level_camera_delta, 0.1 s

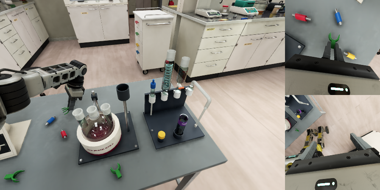R 436 -42 99, 0 100 0, 99 0 -14, 110. L -364 472 435, -37 88 -29, -62 0 78, 12. Base. Head 8 42. Camera 515, 0 67 74, 100 0 0

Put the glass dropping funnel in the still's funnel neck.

R500500500 L503477498500508500488 B500500500 E499500
